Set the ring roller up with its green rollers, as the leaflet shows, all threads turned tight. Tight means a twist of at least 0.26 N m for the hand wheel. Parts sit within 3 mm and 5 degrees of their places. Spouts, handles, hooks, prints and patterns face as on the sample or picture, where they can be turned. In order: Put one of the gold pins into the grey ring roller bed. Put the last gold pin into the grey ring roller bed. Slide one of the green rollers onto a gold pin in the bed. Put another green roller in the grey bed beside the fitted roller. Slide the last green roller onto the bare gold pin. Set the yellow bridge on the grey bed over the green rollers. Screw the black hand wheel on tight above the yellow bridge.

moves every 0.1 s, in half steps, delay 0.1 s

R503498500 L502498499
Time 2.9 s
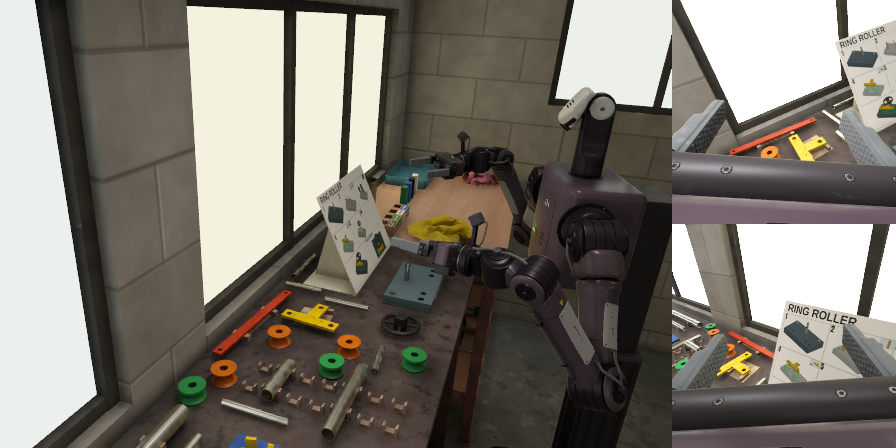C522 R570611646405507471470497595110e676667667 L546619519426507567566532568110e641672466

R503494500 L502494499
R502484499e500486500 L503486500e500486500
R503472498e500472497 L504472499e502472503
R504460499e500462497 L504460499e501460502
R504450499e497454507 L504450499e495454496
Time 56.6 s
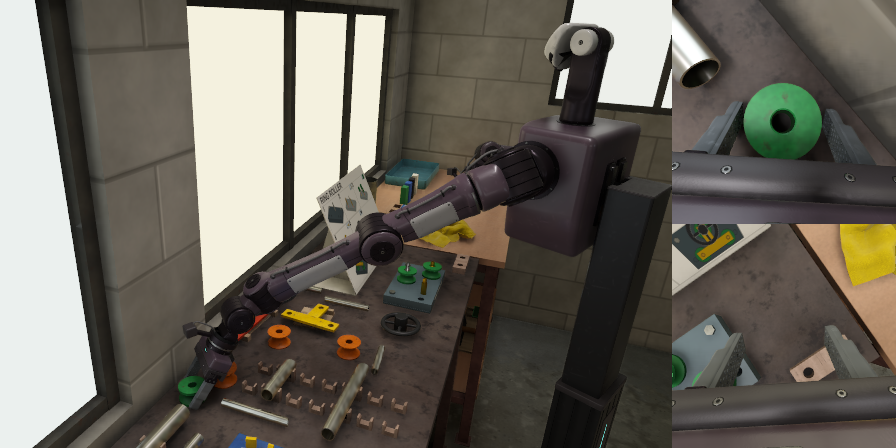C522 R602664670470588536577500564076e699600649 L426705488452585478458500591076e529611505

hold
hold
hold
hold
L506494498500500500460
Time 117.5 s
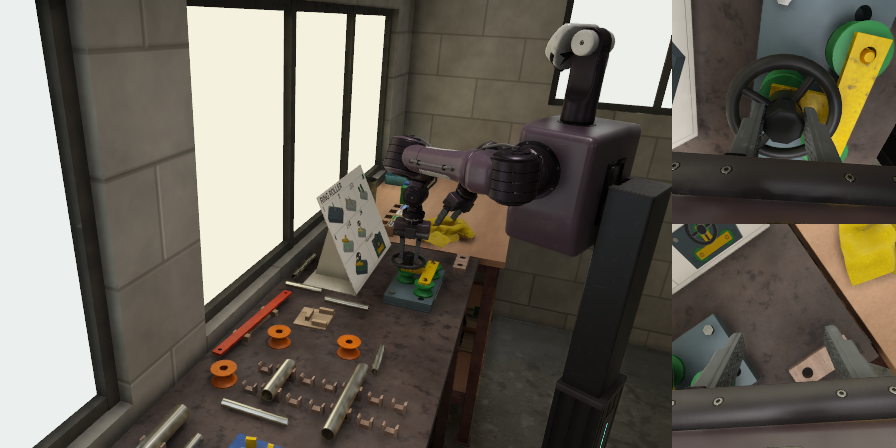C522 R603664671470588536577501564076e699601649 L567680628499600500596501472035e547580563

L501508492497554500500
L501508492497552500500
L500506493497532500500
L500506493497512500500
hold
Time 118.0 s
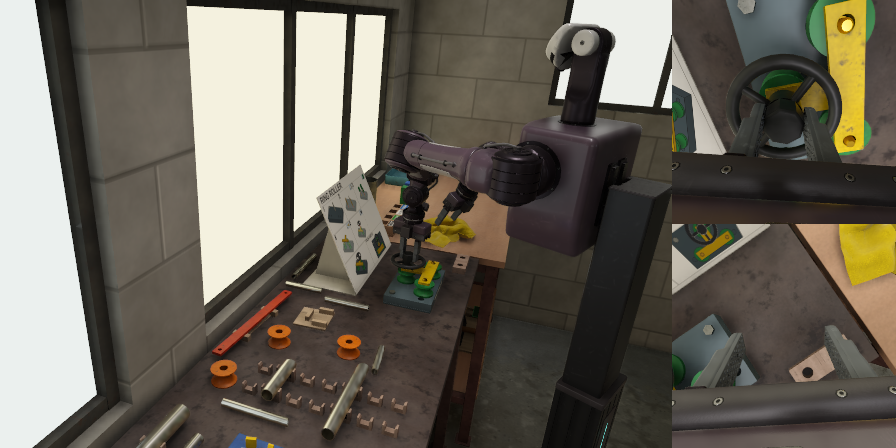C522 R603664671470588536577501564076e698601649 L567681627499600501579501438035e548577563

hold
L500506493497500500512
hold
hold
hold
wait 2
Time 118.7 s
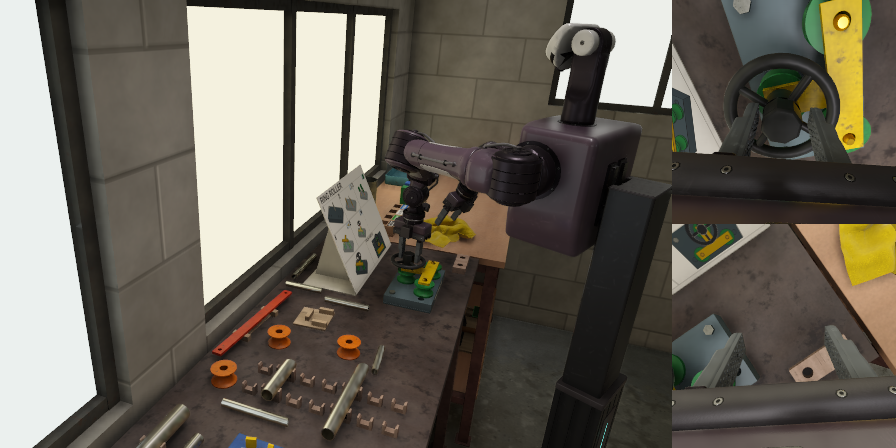C522 R603664671469588536577501564076e698601649 L567681627500600500578500438047e548577563

L498502497
L498496497
L498492497500476500500
L498494497500430500500
L501496494500400500500
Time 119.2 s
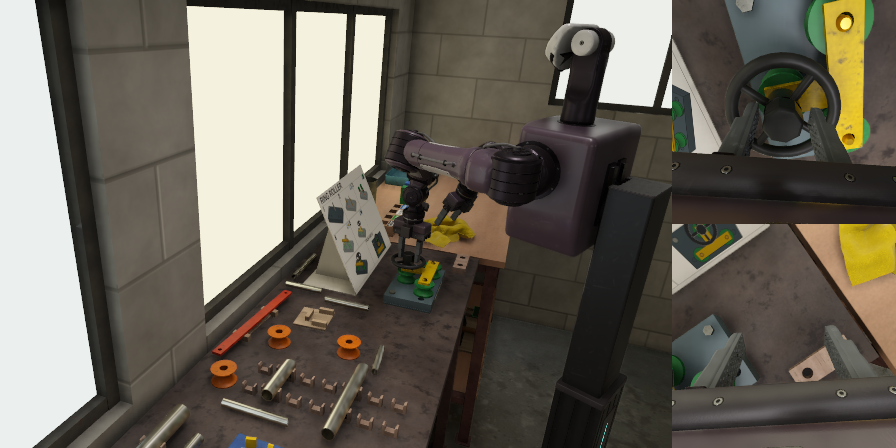C522 R603664671470588536577501564076e698601649 L567680627500600500586500449047e548579563

L501498494501390502500
L502498496501390502500e504516502
L500498497500390500500
L500498497500390500500e506504505
L499500496500390500500e506494505
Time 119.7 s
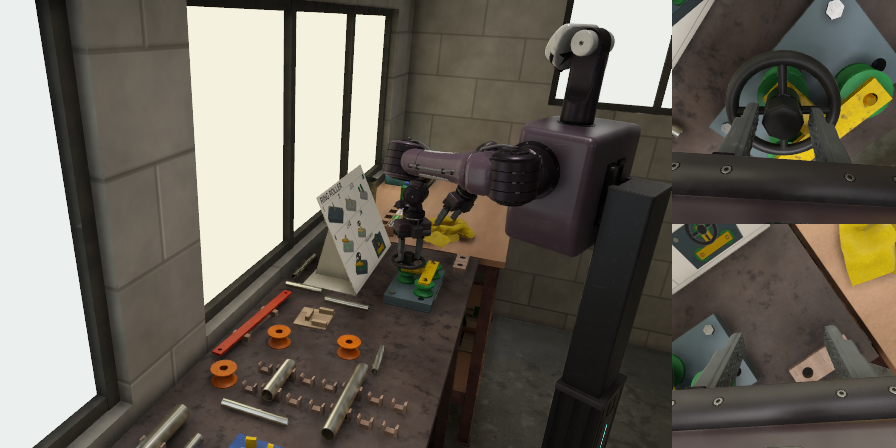C522 R603664671470588536577501564076e699601649 L567680627500600499588501548047e547583562

L500496497501390502500
L501498494501390502500e503504500
L501500494500390500500e506496505
L499498498500390500500e507498507
L500498497501388502500e505502504
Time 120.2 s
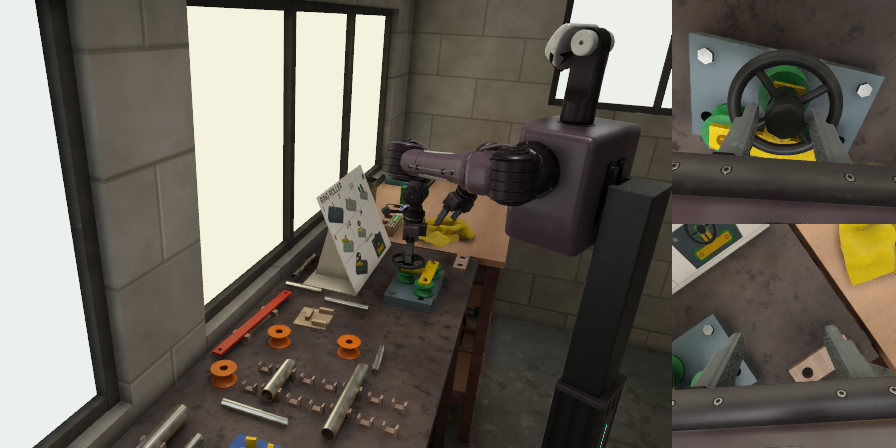C522 R603664671470588536577501564076e699601649 L567680627500600499503501600047e547583562

L499498496501390502500e504498502
L499498496500390500500e506504505
L499500496500390500500e506506505
L501500494500390500500e505500504
L500498497501390502500e506502505
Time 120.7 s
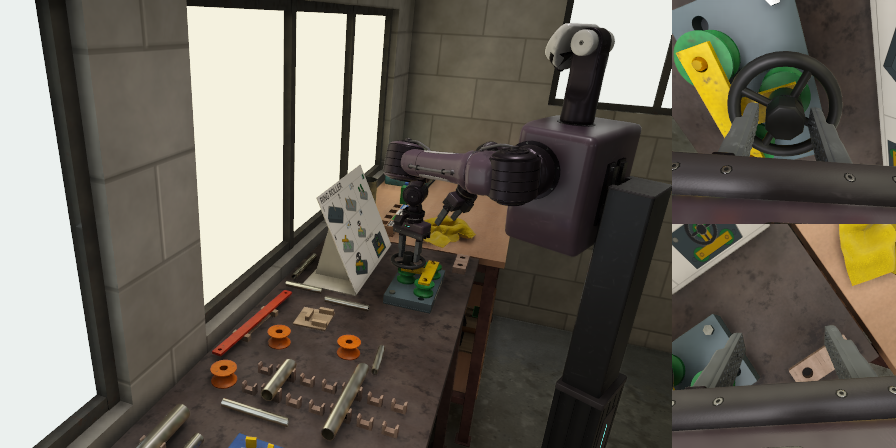C522 R603664671470588536577501564076e699601649 L567680627500600499415500552047e547583562

L500498497501390502500e506504505
L502500496500390500500e506500501
L499498496502388499500e502504503
L499498496501390502500
L499498496500414500500
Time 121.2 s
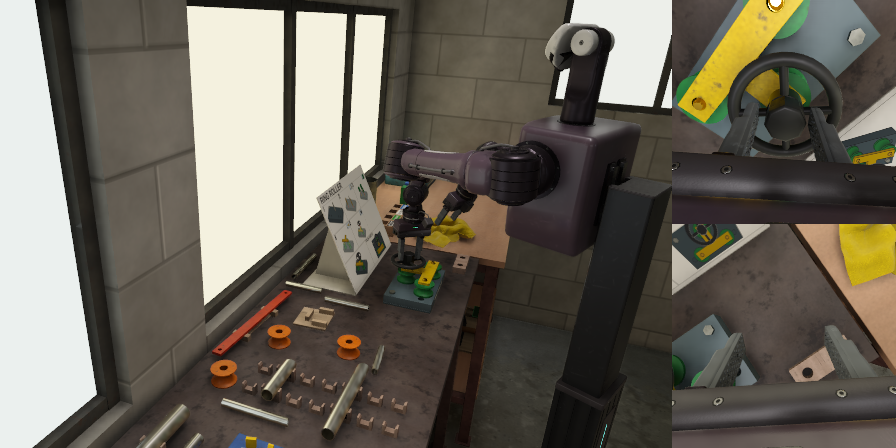C522 R603664671470588536577501564076e699601649 L567680627499600499412499452047e547584561

L499500496500458500500
hold
L502498496
hold
hold
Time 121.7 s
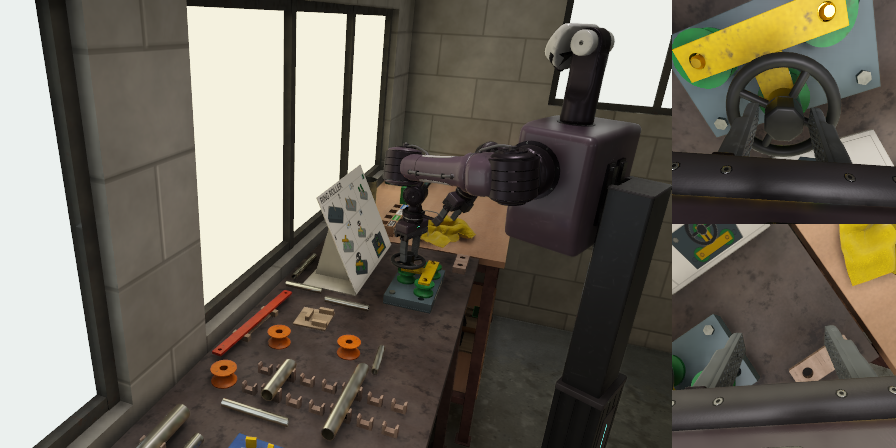C522 R603664671470588536577501564076e699601649 L567680627499600499429499429047e547586561

L499498496500500500483
hold
hold
hold
hold
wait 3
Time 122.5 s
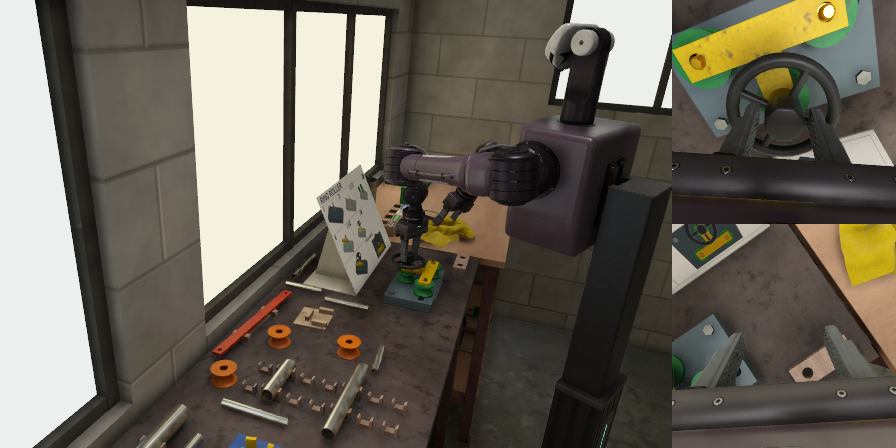C522 R603664671470588536577501564076e699601649 L567680627499600499429499429036e547586561

hold
hold
L500498497502508499500
L500498497502546499500
L500498497502586499500
L500498497500604500500e509474513
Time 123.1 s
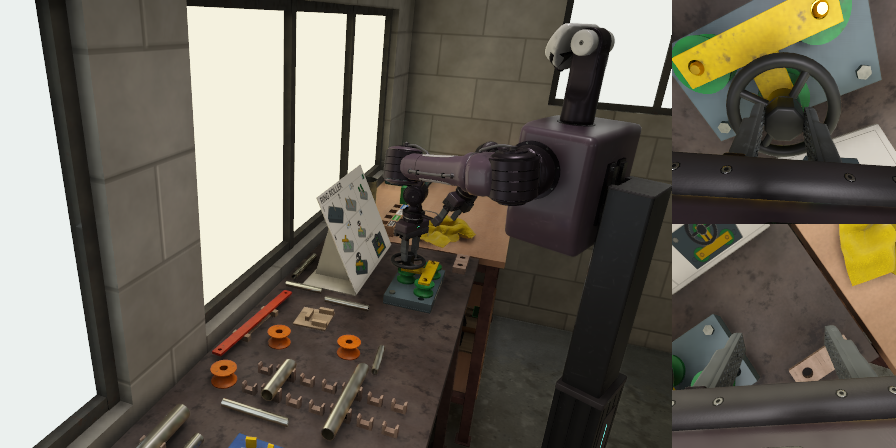C522 R603664671470588536577501564076e699601649 L567680627499600499414499448035e547584561

L500498497499606498500
L502498496499606498500e512470514
L502498496499608498500
L502498496499608498500
L502498496499606498500e516470513
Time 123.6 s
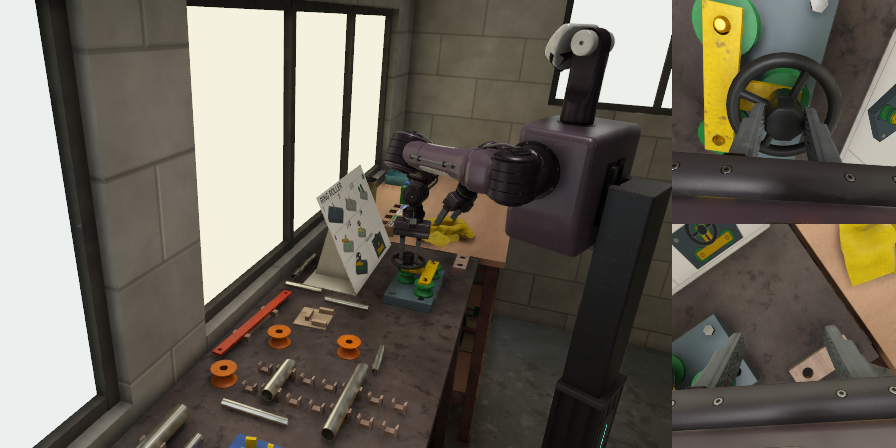C522 R603664671470588536577501564076e699601649 L566680627499600500411499545035e548576563

L503498498499606498500
L502498496497608500500
L504498495497608500500e514488510
L504498495497606500500e509500506
L504498495497606500500e509504506
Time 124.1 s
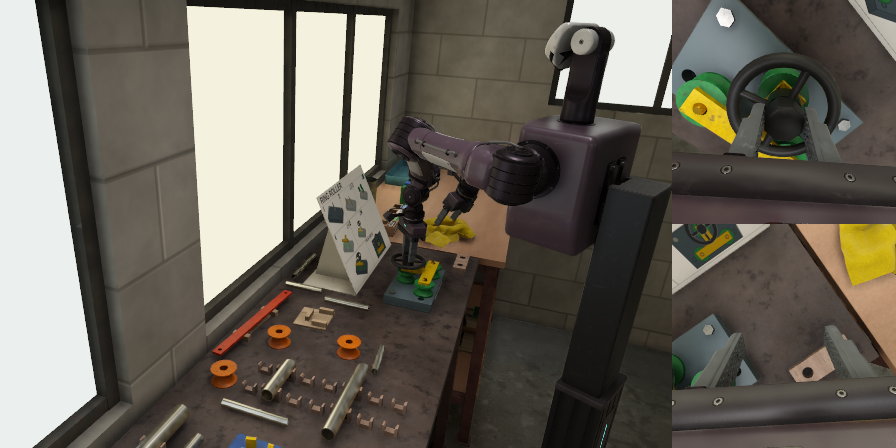C522 R603664671470588536577501564076e699601649 L566680627499600501491499600036e550570565

L504498495497608500500e509510506
L504498495496608501500e511506509
L504498495496606501500e515502511
L504498495496606501500e511506509
L503498493497608502500e506510505
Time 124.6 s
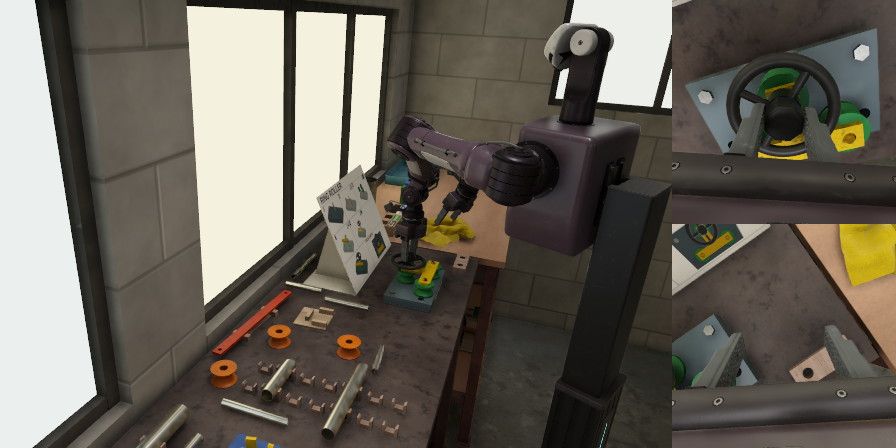C522 R603664671470588536577501564076e699601649 L566680627500600501580499560036e550570565

Re492498503 L503498493497608502500e510508508
L503498493497606502500e511504509
L503498493500606503500e513504508
L503498493500608503500e506504505
L503498493500606503500e503504505
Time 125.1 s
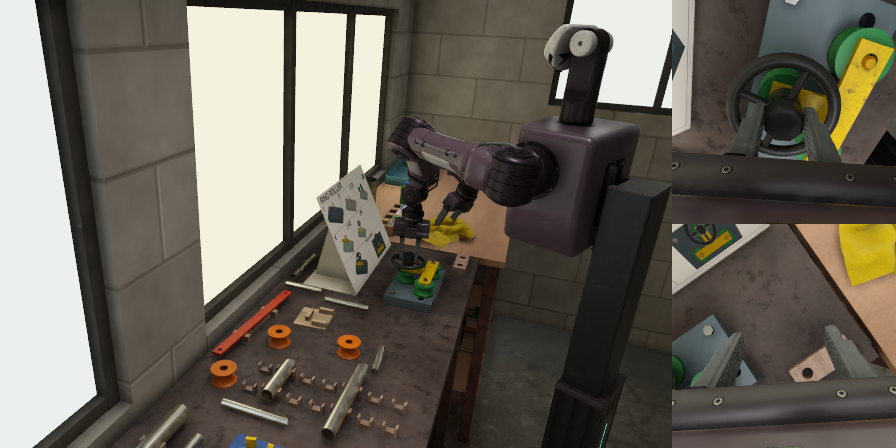C522 R603664671470588536577501564076e699600649 L566680627500600500593499463035e551570565

L501498494501606502500e505506504
L501498494501606502500e505506504
L501498494500608500500
L501498494500606500500e517486510
L501498494500598500500
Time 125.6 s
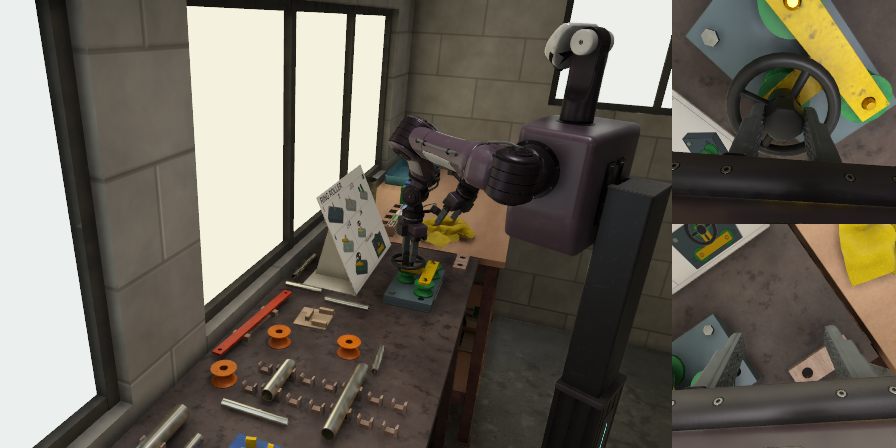C522 R603664671470588536577501564076e699600649 L567680627500600499518499402035e552568566

L501498494500562500500
L501498494500522500500
hold
hold
L501498494500500500512
hold
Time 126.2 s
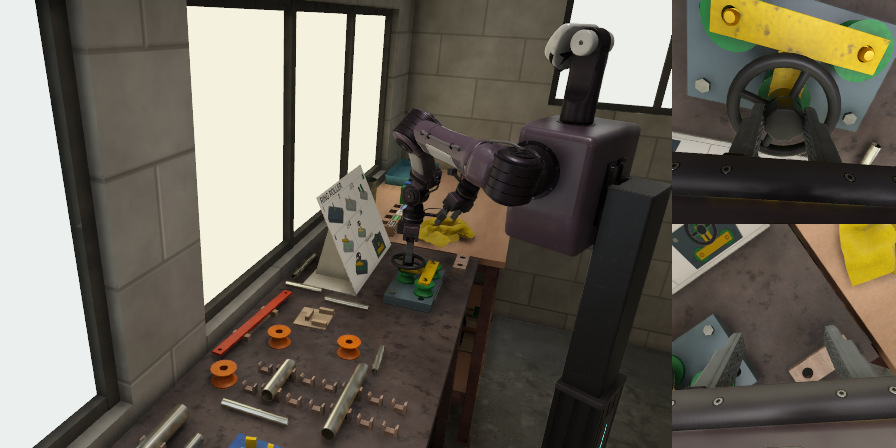C522 R603664671470588536577501564076e699600649 L567680627500600499480499402035e554566567

hold
L501498494500498500500
hold
hold
L499498498500476500500
L499498498500434500500
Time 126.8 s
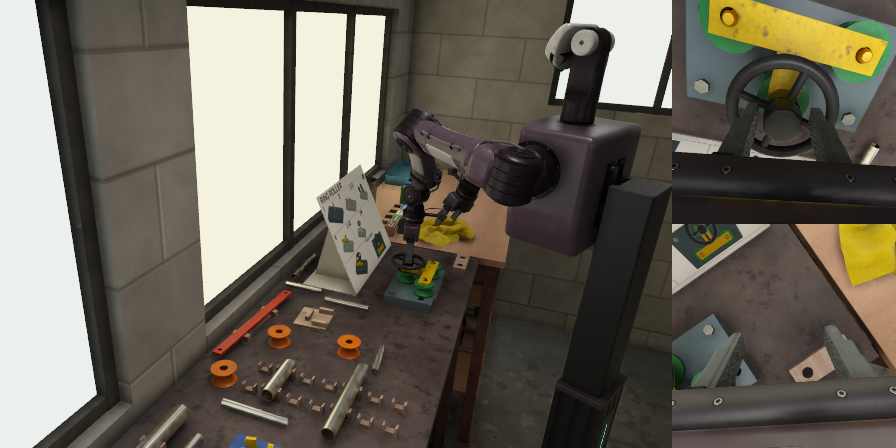C522 R603664671470588536577501564076e699600649 L567680627500600499482499402047e553566567

L499500498501406502500
L498500497501398502500
L499498496501396502500
L499498496501396502500
L502498496500396500500
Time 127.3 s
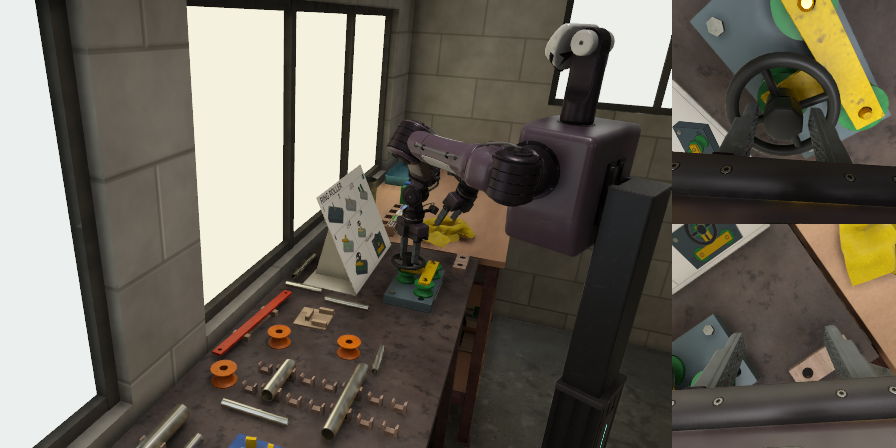C522 R603664671470588536577501564076e699600649 L567680627499600499565500424047e549574564

L502498496500396500500
L499498496501396502500
L499498496501396502500
L499498496501396502500
L500500497501398502500e503516498
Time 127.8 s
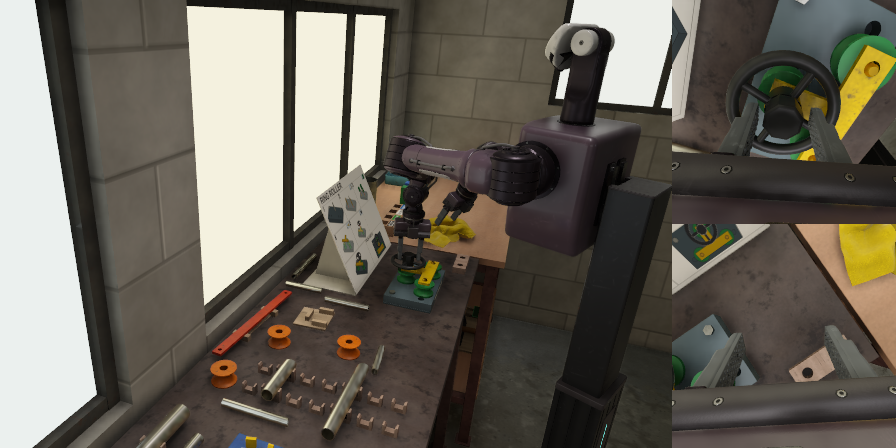C522 R603664671470588536577501564076e699600649 L567680627499600499599501513047e547583562

L500500497500398500500e506508501
L500498497500396500500e506502505
L502498496501396502500e505500504
L500498497501398502500e505502504
L499498496501396502500e505500504
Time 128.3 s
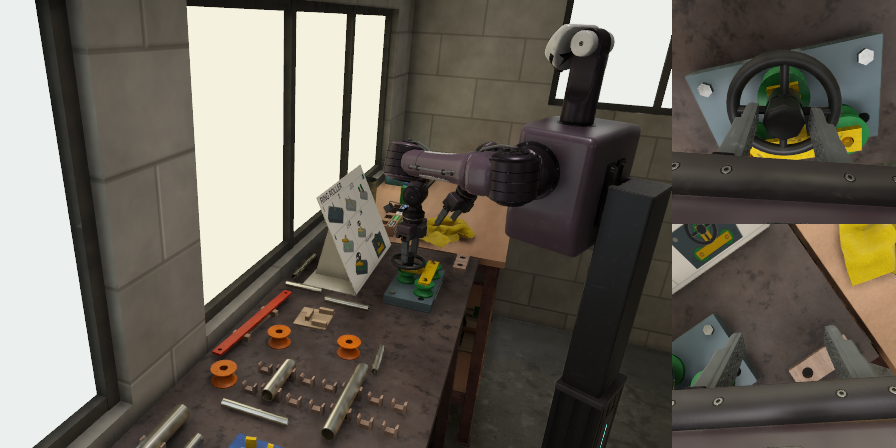C522 R603664671469588536577501564076e699600649 L567680627499600499545501589047e547583562

L501498494500396500500e505500504
L500498497502396499500e503502500
L499500496501396502500e505502504
L499498496501396502500e504504502
L502498496500396500500e506502505
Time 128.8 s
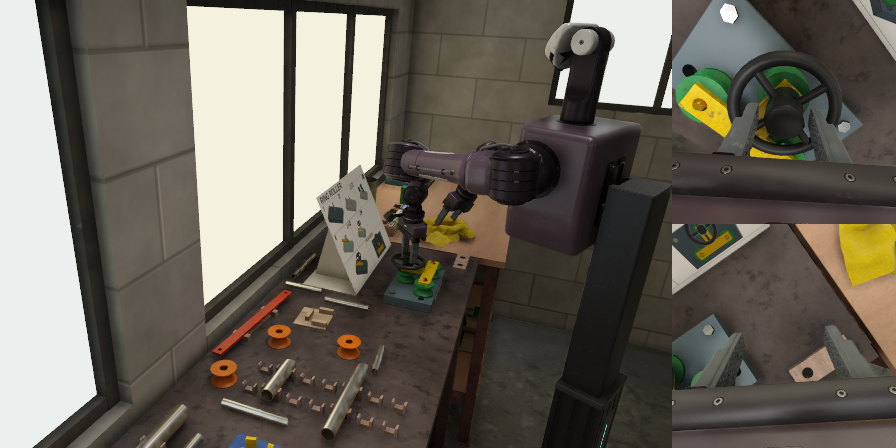C522 R603664671470588536577501564076e699600649 L567680627499600499450500587047e547583561

L500498497500396500500e507502507
L500498497500396500500e506502505
L499498496501396502500e505498504
L499498496501396502500e504500502
L501498494500396500500e504504502
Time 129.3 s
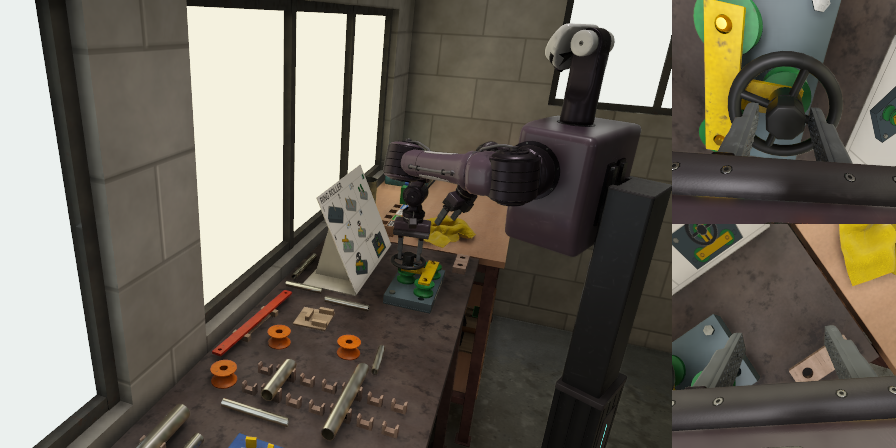C522 R603664671470588536577501564076e699600649 L567680627499600499400499507047e547583562

L499498496500396500500
L500498497501420502500
L499500496500462500500
hold
hold
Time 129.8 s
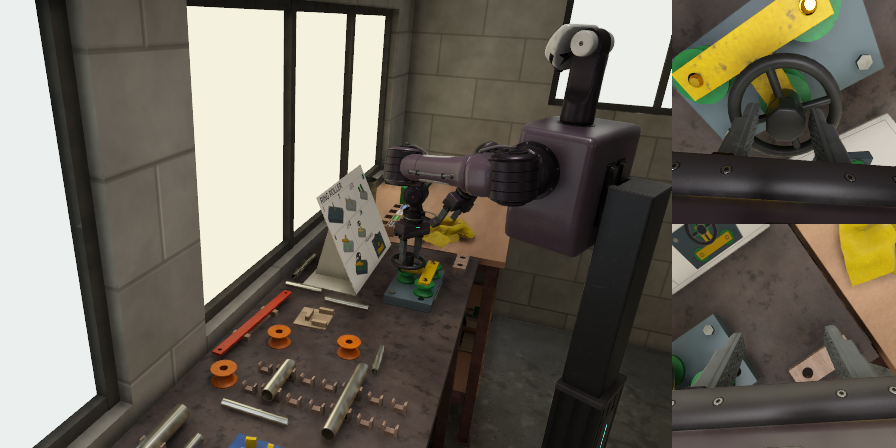C522 R603664671470588536577501564076e699600649 L567680627500600499417499444047e547586561

hold
L502498496501500502483
hold
hold
hold
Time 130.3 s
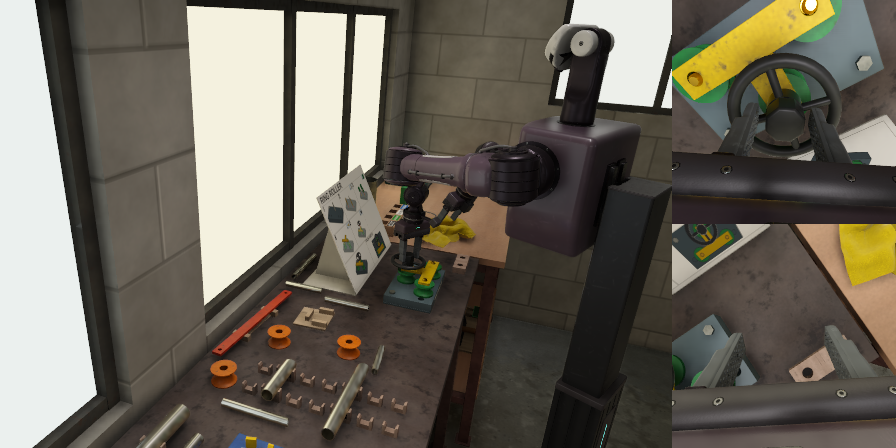C522 R603664671470588536577501564076e699600649 L567680627499600499417499444047e547586561

hold
L500498497
hold
L500498497502500499495
L500498497500524497500
L500498497500568497500e505480507
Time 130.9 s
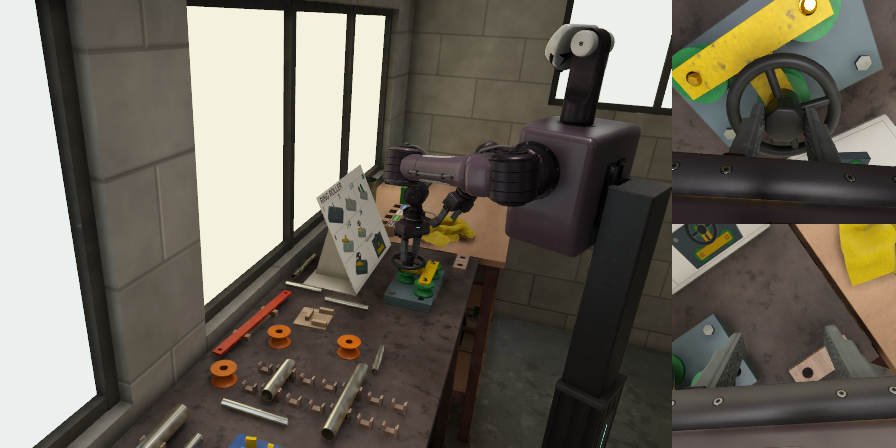C522 R603664671470588536577501564076e699600649 L567680627499600499416499446036e547586561

L500498497500598497500
L500498497500606497500
L502498499500606497500
L503498498499608498500e514470512
L503498498499608498500
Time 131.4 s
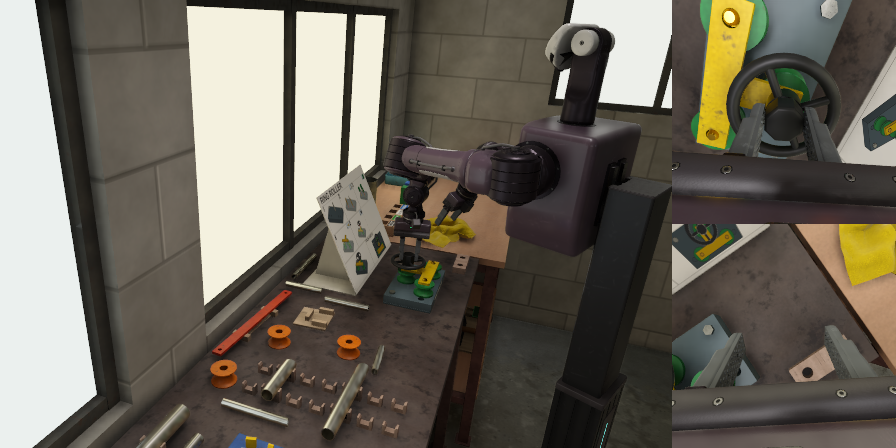C522 R603664671470588536577501564076e699600649 L566680627499600500406499534036e548578563

L503498498498606497500
L503498498498606497500e517470515
L505498497498608497500
L505498497496608498500e515488511
L504498495496608498500e510498508
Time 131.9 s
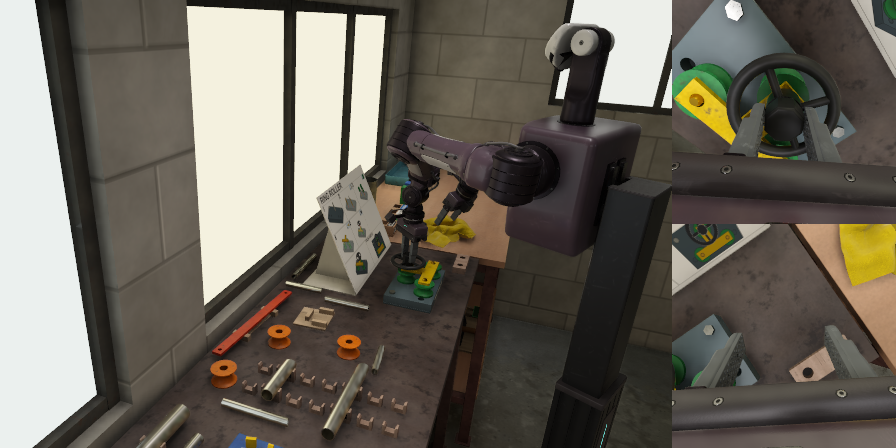C522 R603664671470588536577501564076e699600649 L566680627499600501479499598036e550570565

L504498495496608498500e506506505
L504498495497606500500e509506506
L504498495496606501500e511504509
L505498494496608501500e511504509
L504498492496608501500e511502509
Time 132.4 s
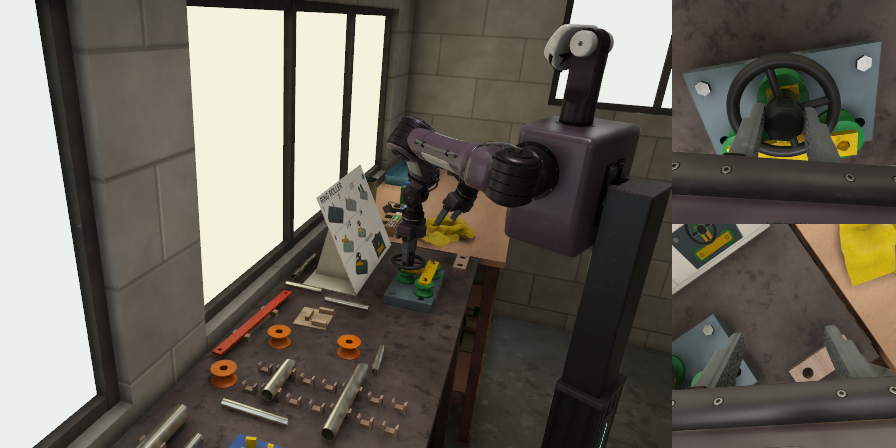C522 R603664671470588536577501564076e699600649 L566680627500600501572499569036e550570565

L503498493496608501500e511504509
L503498493497606502500e507506507
L503498493498606501500e513504508
L503498493498608501500e510504508
L503498493498608501500e507504507
